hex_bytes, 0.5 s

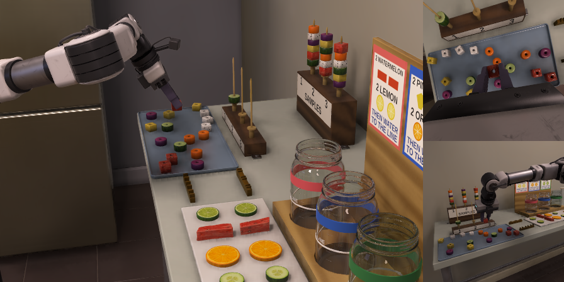R -110 523 1512, 50 86 8, 18 -1 -98, 23. Base. Camera 643, -1 39 92, 100 4 0

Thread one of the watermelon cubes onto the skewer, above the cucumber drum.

D1C4CB74A809809806CEB800800800
